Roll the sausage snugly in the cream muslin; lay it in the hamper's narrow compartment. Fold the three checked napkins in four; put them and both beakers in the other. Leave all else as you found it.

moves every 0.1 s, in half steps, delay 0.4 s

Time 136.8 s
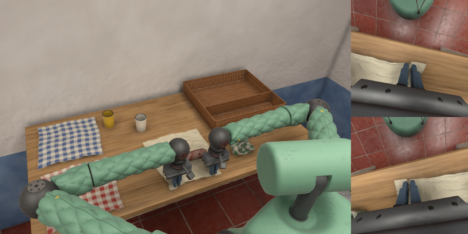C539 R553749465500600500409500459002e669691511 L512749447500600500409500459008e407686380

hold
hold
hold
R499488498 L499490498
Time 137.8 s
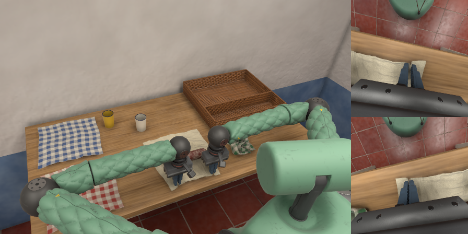C539 R552745466500600500409500459002e669688512 L512746448500600500409500459008e407684381

R488462524493502499500 L488460524495500498500
R487464527492500497500 L487464527492500497500
R486466529494500496500 L486466529492500497500
R482470531494500496500 L484472530492500497500
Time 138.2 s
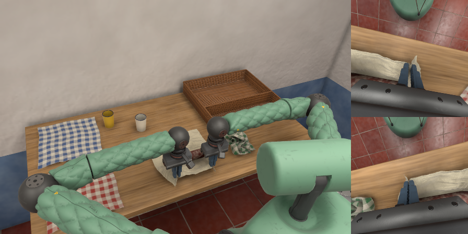C539 R550736469501600498409500459002e668683512 L511736451501600497409500460008e407680381

R483476533492500497500 L483478533492500497500
R482486535491500495500e483498505 L482486535492500497500e508496520
R483494537492500497500e482500503 L483492537492500497500e509500518
R484496535492500497500 L482496535494500496500e509506518
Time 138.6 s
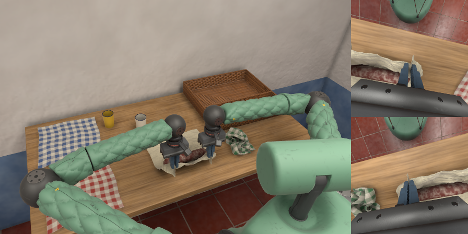C539 R547729476504600492409500459002e666681513 L508729458504600492409500460008e408677384

R484498530494500496500 L484498530494500496500e512508519
R486496523497500497500 L486496525495500498500
R492498516497500499500 L492500516
L497498508
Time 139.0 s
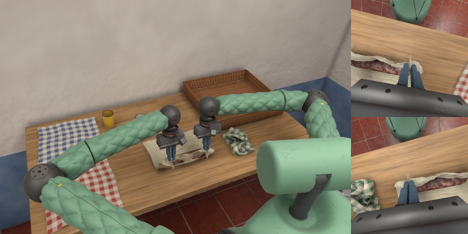C539 R544728484506599485409500459002e664680513 L504728466507599486409500460008e410676387

R498496501 L498496501500500500500
hold
hold
hold
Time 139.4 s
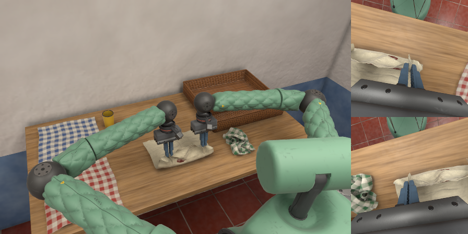C539 R542728489508598483409500459002e662680513 L502728471508598483409500460008e411676389

hold
L501498497
hold
R499498498 L499498498
R497500503497500499500 L495500504497500499500
R494502511497500497500 L494502511
R491504519495500498500 L492506518495500498500
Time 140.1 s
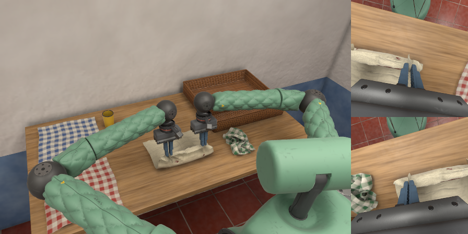C539 R542728489508598483409500459002e662680513 L502728471508598483409500460008e411676389

R489506522495500498500 L489506522495500498500
R489508522495500498500 L488508522495500498500
R489508520495500498500 L489508522495500498500
R489508520495500498500 L489510520494500496500
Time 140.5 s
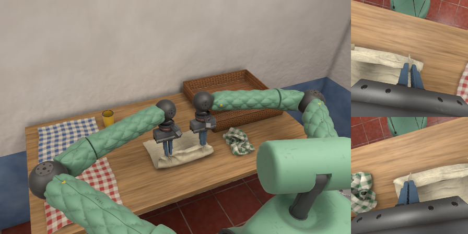C539 R541729491509598480409500459002e661681514 L501729473509598480409500460008e412677391

R489510520494500496500 L489510520495500498500
R489512520494500496500 L489512520495500498500
R489514520495500498500 L491512519495500498500
R491514519495500498500 L491514519495500498500
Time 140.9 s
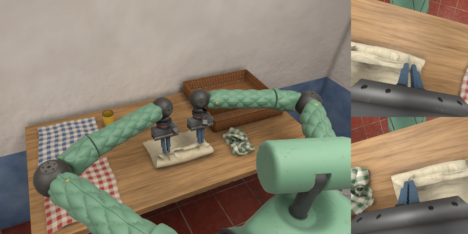C539 R538731496510597476409500459002e659683514 L499731479511596476409500460008e414679393

R491514519497500497500 L491514519497500497500
R490514517497500497500 L490516517497500497500
R489516515 L489516515497500497500
R493516514497500499500 L493516514497500499500
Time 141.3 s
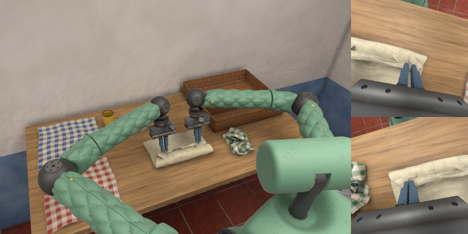C539 R536735501513595471409500459002e656685515 L497735484512595471408500460008e416681397

R496514510497500499500 L496514510497500499500e515512520
R497510508497500499500 L497512508497500499500e511506515
R495506504e484506502 L495506504e510508513
L498502501
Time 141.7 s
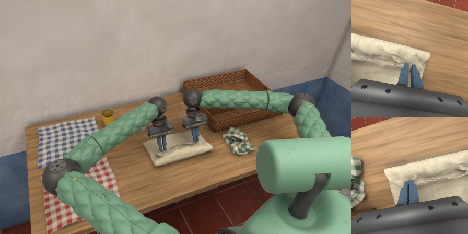C539 R534739505514594469409500459002e653687515 L495739488514594469409500460008e418684399

L499496498
hold
hold
hold
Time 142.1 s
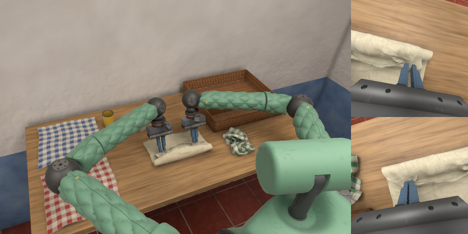C539 R534741507514594468409500459002e652687515 L494741489515593467409500460008e419684400

R500504500497500499500 L497504499497500499500
R498510501 L498510501
R496514502497500499500 L499514503497500499500
R497512503 L497514503497500499500
R497512503497500499500 L496512502
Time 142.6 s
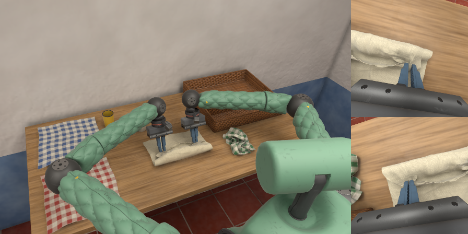C539 R534741507514593468409500459002e652688515 L494741489515593467409500460008e419685400

R498512501 L498510501499500498500
R499506498499500498500 L500506500
hold
hold
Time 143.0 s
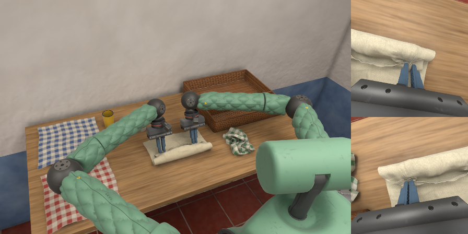C539 R533744508515593465409500459002e651690515 L494745490515592465409500459008e420687401

hold
R499498498500500500524 L498496496500500500518
hold
hold
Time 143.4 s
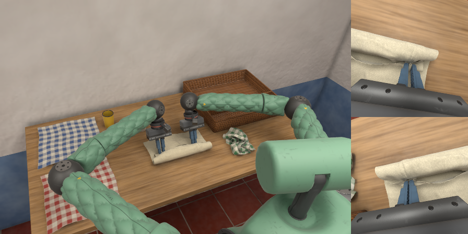C539 R533746508516592465409500459002e650690515 L494746491516592465409500460008e420687401

L501498497
hold
hold
hold
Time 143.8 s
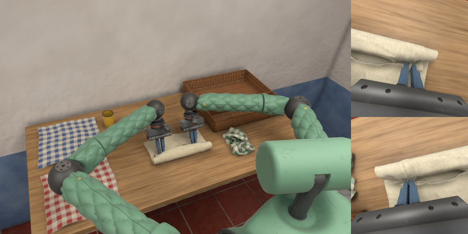C539 R533746508516592464409500459025e650690515 L494746490516592465409500460026e420687401

hold
R498484501503500501500 L497484503
R496468506 L494470507503500501500
R496456506505500502500 L496456506506500504500
R496448502508500503500 L498448501509500505500
R503444490513500505500 L503444490513500505500e497474497
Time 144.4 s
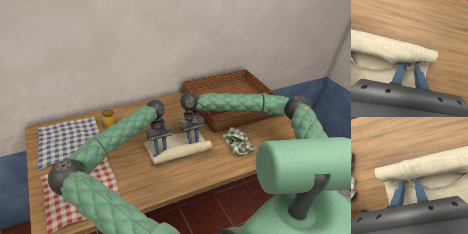C539 R533746508516592465409500459026e650690515 L494746490516592465409500460026e420687402

R508446477516500507500e500490500 L509446479516500507500e489470485
R512452467516500508500e519480499 L513452469516500507500e483472481
R516466461516500508500e521478498 L516466461516500507500
R518476460516500507500e516484498 L517478458516500507500
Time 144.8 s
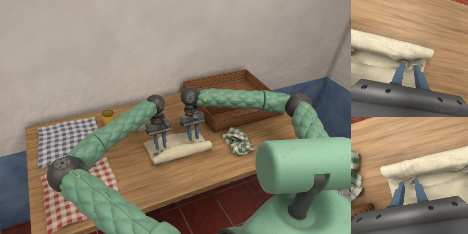C539 R532737510514594469409500459026e651685515 L493737492513594469409500460026e419681400

R517490458513500505500e516498498 L519492456513500505500e493506488
R519498456510500504500e516504498 L519498456510500504500e488506481
R520498453511500506500e516502498 L520498453513500505500e487498479
R521500450511500506500e514500497 L519498451513500505500
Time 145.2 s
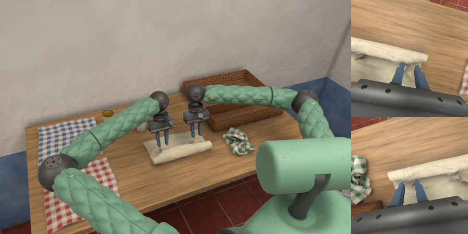C539 R535728503508598481409500459026e657680514 L496728485509598481409500459026e414675394

R520496455510500504500e512502497 L519496456510500504500e495506489
R515496463508500503500 L515496463507500501500e492502486
R510496472505500502500 L513498473504500500500e498502494
L505500485503500501500
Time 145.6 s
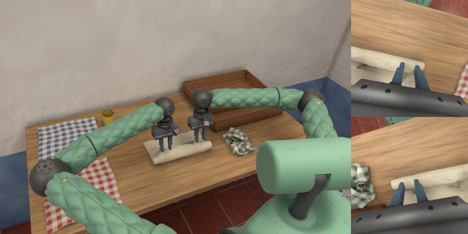C539 R539728493504599490409500459026e663679513 L500728476504599490409500460026e411675389

R500496496
hold
L501498497
hold
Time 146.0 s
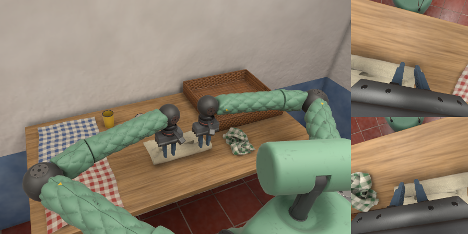C539 R543728487502600496409500459026e665679513 L503728469502600495409500460026e410674386

hold
R493500494500500500508 L484494487500508500500
R485502489503500501523 L467492477503516501503
R479504485 L450488467504524500500
R473508483503500501527 L438486460504530500505
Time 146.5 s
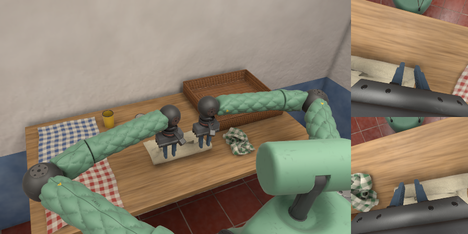C539 R542728487502600495409500459026e665679513 L503728469502600495408500460026e410674386

R472510485 L438488460503534501500
R475512486503500501514 L444490464503534501500e479498444
R476514488503500501500 L450490469503534501500
R478514488503500501509 L456488473503534501503
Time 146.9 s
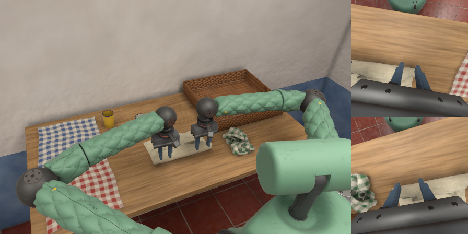C539 R539729485502600496409500459059e660680514 L495726464501600497404501473031e404674375

R475514486e467506505 L456490477503534501500
R473514487503500501509 L457492481500532500500
R472516490 L459492484500534500500
R473520492501500502508 L459492489500534500503
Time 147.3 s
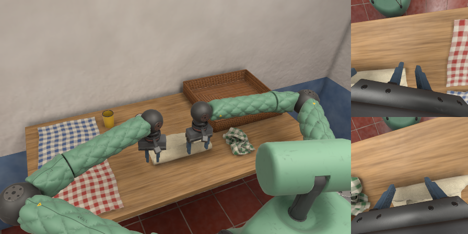C539 R533732482501600498409500459086e654682515 L483725457500600499400500498034e399674362

R476520495 L461492494500534500500
R481522495501500502507 L461492499501534502500
R487522499 L464492502501534502500
R493524503 L466492506500532500500
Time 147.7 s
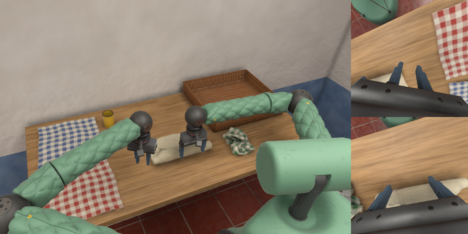C539 R527736480501600499409500459103e647683516 L474723454501600500403501523037e397674353

R496524506 L469494508500530500500
R499522507 L474496511500528500503
R500516504502500499500 L484496509501522502500
R501512502 L490496508501516502500
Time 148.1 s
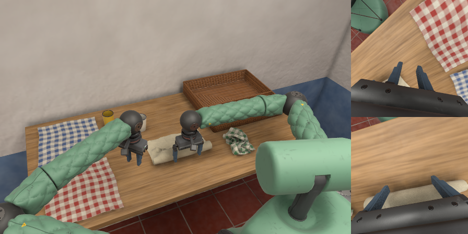C539 R523742480500600500409500459110e644686516 L465722454500600500412500547037e396675348

hold
L501496502
hold
R502498499 L502496499
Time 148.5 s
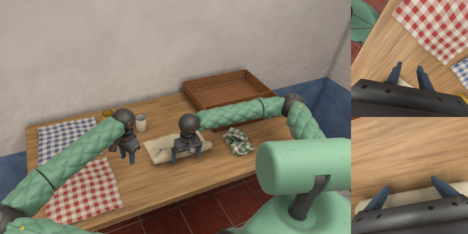C539 R522746481500600500409501459110e643688516 L459722456500600500422500563040e396675347

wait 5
R506498500 L506496500
hold
R504498500
hold
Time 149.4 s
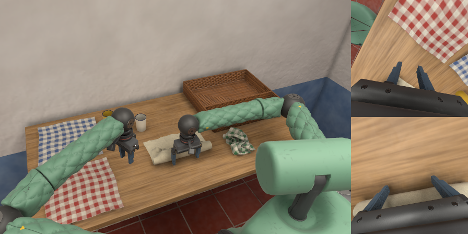C539 R522747481500600500409501459110e643688516 L459722456500600500423500564040e396675348

hold
R497496510
R494496518
R494492518
R495488513
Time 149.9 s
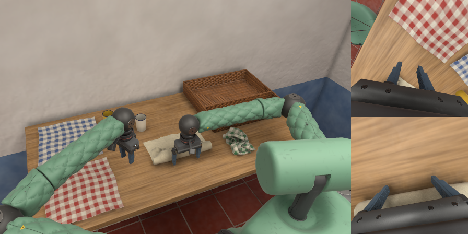C539 R523747482500600500409501459110e643689516 L459722457500600500423500564040e396675348

R496484512
R496484512
R496484512
R496484512
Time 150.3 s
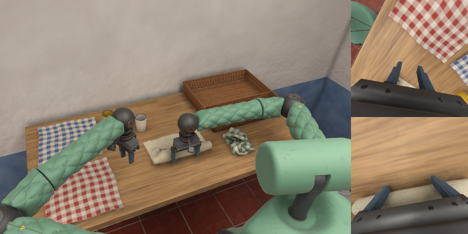C539 R521746485500600500409501459110e643688516 L459722457500600500423500564040e396675348

R496484512
R495484513
R495484515
R496486517
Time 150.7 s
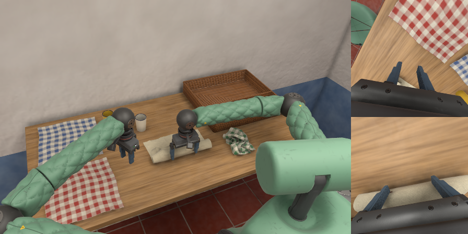C539 R520744487500600500409501459110e642687516 L459722456500600500423500564040e396675348

R494486518
R492488518
R493488520
R493490520
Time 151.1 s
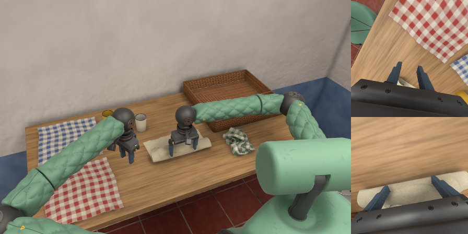C539 R519741491500600500409501459110e642685516 L459722456500600500423500564040e396675348

R492490523
R492492523e487496501
R492494523 Le501500508
R492494523
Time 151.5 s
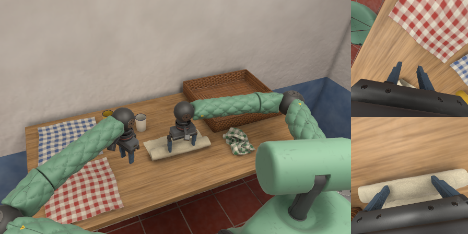C539 R517739495500600500409501459110e641684516 L459722457500600500423500564040e396675348

R492496523
R490500523
R490496523
R490496523
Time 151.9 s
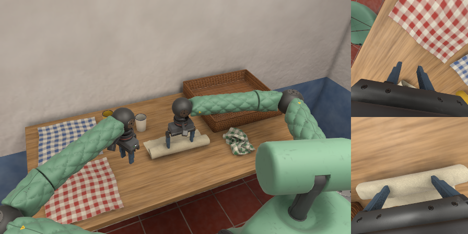C539 R514737500501600500409501459110e639682516 L459722457500600500423500564040e396674348

R492496523
R492496523
R492496523
R492498523
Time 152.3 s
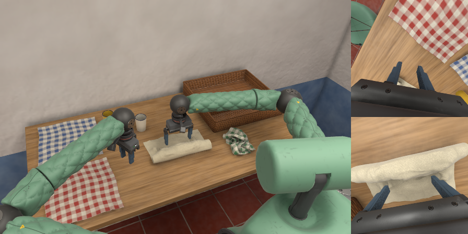C539 R512737505501600500409501459110e637682516 L459722457500600500423500564040e396674348

R490498523
R491498521
R497498514
R502498504
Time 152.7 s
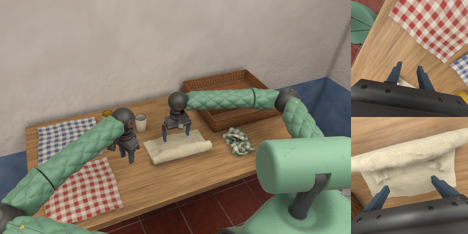C539 R510737510501600500409501459110e636682516 L459722456500600500423500564040e396674348

hold
hold
hold
hold
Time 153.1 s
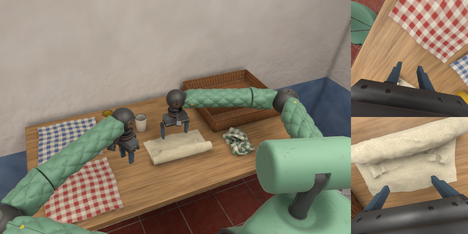C539 R508738514501600500409501459110e635682517 L459722457500600500423500564040e396674348

hold
R509484485
R516470470
R523466452
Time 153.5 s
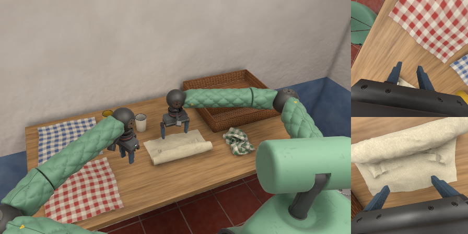C539 R508738514500600500409501459110e635682517 L459722456500600500423500564040e396674348

R531472438
R536484429
R536494425
R536498425
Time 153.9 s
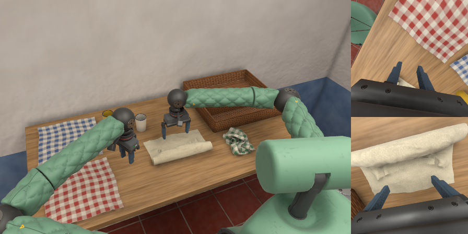C539 R511733508500600501409500459110e637680517 L459722456500600500423500564040e396674348

R536502425
R534516430e511510500
R528534441
R518548465
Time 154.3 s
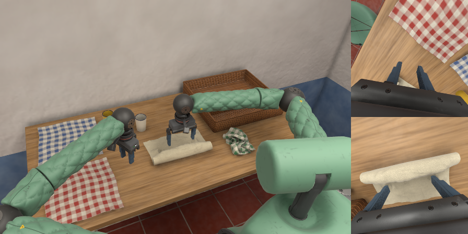C539 R518731493500600501409500459110e641680516 L459722456500600500423500564040e396674348

R509554485 L503496501
R503548501
R499534507
R498516505
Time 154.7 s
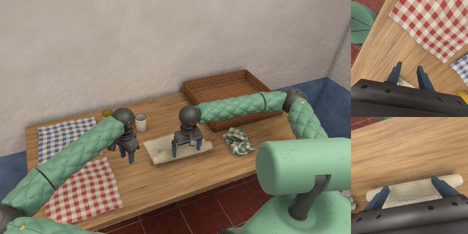C539 R523738481500600501409501459110e643683516 L459722456500600500423500564040e396675348

hold
hold
hold
R498498512
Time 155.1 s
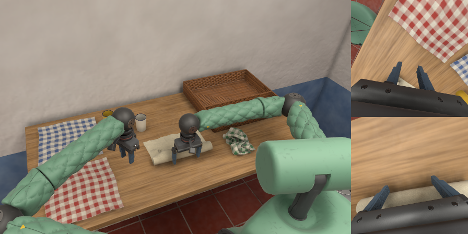C539 R522746482500600500409501459110e643688516 L459722457500600500423500564040e396675348

R492498523
R492494523
R495488515
R497484510
R497486510
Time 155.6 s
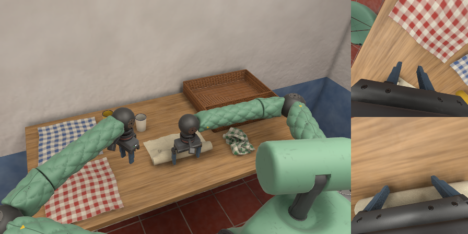C539 R522747483500600500409501459110e643688516 L459722457500600500423500564040e396675348

R496486512
R496486512
R496486512
R496486512
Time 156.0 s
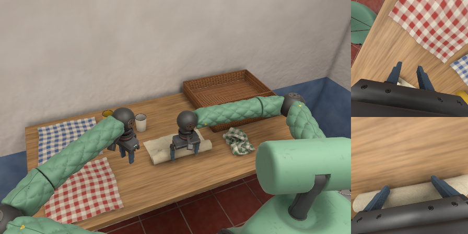C539 R520745486500600500409501459110e643687516 L459722457500600500423500564040e396675348

R495486513
R493488516
R494488518
R494490518
